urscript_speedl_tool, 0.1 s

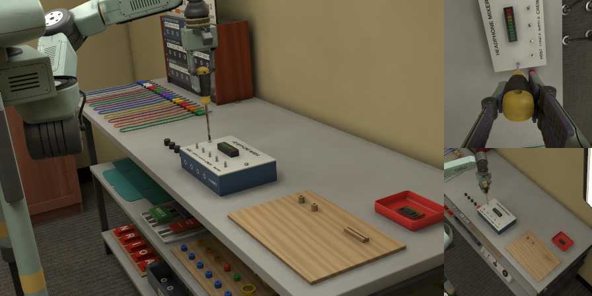R -77 348 1480, 0 100 0, -95 0 -31, 30. Base. Camera 576, -3 34 94, 100 8 0

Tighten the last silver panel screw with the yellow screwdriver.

speedl(in_tool([0.006, 0.017, 0.004, 0.00, 0.01, -2.12]), a=5)
rq_move(214)
set_base([0.000, 0.000, 0.00])
